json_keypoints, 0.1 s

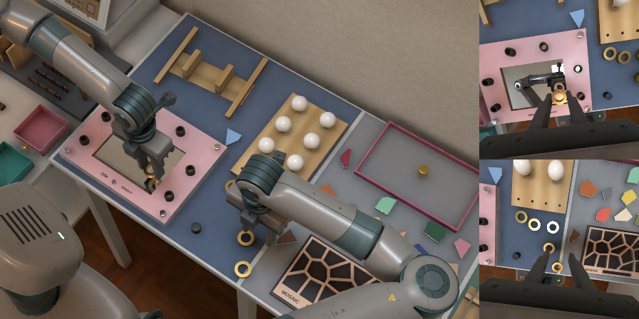R 437 -166 865, 0 0 -100, -8 -100 0, 48. L 454 124 853, 0 0 -100, -7 -100 0, 36. Base. Camera -43 -431 2226, 40 25 -88, 51 -86 -2
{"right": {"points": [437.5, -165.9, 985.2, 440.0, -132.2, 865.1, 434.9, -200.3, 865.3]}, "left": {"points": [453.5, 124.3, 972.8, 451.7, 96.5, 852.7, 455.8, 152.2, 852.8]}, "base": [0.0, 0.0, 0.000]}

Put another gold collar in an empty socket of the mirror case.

{"right": {"points": [436.6, -146.7, 970.3, 439.3, -112.5, 850.3, 434.2, -180.6, 850.3]}, "left": {"points": [451.1, 187.2, 973.0, 449.5, 163.1, 852.8, 453.2, 213.2, 853.2]}, "base": [-0.1, -0.1, 0.000]}
